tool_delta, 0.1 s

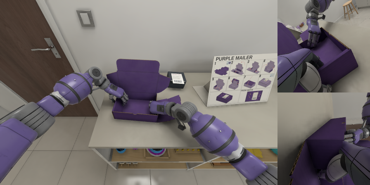R 100 502 369, 4 68 73, -100 3 3, 0, tips 16 39 124, 21 51 126, 3 50 125, -12 49 121. L -121 491 386, 3 100 0, -99 3 12, 36, tips 15 -23 124, 21 -74 125, 4 -74 125, -13 -73 122. Base. Head 0 46. Camera 522, 0 72 70, 100 0 0

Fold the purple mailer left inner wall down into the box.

R508498507499498499500t503529487i499483493m501495497r500498499 L498502509496499500494t500497500i500505500m500503500r500502500 B500500500 E500500
